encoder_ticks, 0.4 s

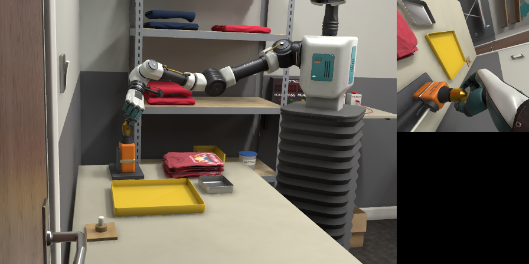R joints 47 49 51 66 -74 -89, 556 -613 198, 36 -30 -88, 64 77 0, 19, tips 16 23 125, 15 69 125, 6 45 63, -10 43 56, -22 41 51. Torso joints 392. Base. Camera 1970 397 539, -88 -44 -20, -46 89 4
2582,2601,2630,2796,1202,1035,19,16,23,125,15,69,125,6,45,63,-10,43,56,-22,41,51,392,0,0,2048

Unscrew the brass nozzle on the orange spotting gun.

2476,2581,2795,2609,1293,1446,28,16,17,125,15,76,125,6,43,69,-10,41,59,-22,41,54,393,0,0,2048
